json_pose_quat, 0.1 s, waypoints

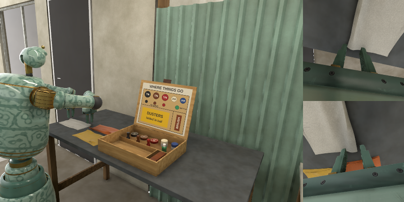R 510 9 38, -3 -1 -100, 99 13 -3, 32. L 473 244 37, -3 0 -100, -99 -14 3, 32. Base. Camera -344 -1361 599, 74 63 -23, 65 -76 4
{"right": {"position": [0.510, 0.009, 0.038], "rotation": [0.009, -0.659, -0.752, 0.012], "gripper": 0.032}, "left": {"position": [0.473, 0.244, 0.037], "rotation": [0.008, 0.755, -0.655, -0.012], "gripper": 0.032}, "base": [0.000, 0.000, 0.000]}

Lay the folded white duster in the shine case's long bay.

{"right": {"position": [0.508, 0.009, 0.022]}, "left": {"position": [0.475, 0.245, 0.021], "rotation": [0.018, 0.755, -0.655, -0.013]}}
